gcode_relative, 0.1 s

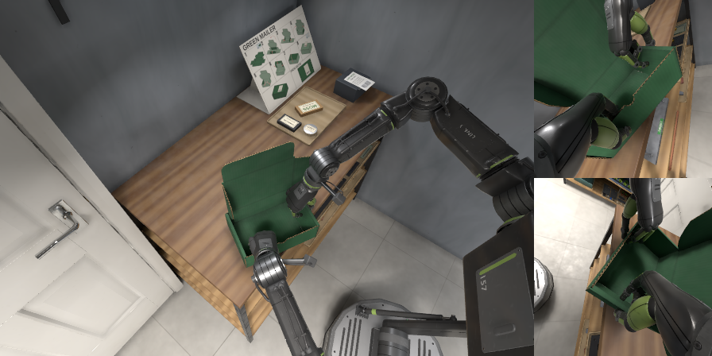R 495 -226 916, -22 -21 -95, 70 65 -31, 6, tips 15 33 123, 15 65 124, 6 44 68, -10 42 60, -22 40 55. L 567 -63 900, 3 -5 -100, -42 90 -6, 0, tips 17 -41 123, 22 -54 126, 4 -50 123, -12 -46 120, -28 -51 109. Base. Camera 469 260 1770, 18 -55 -82, -95 -31 0

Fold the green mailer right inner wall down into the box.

T1 G91 G1 X0.3 Y-0.9 Z1.0 A2.5 B-2.5 C0.0 S0.3
T1 M100 (thumb) 0.7 1.4 -1.1
T1 M100 (index) 0.3 -1.4 -1.1
T2 G91 G1 X0.0 Y0.0 Z0.0 A0.0 B0.0 C0.0 S0.3
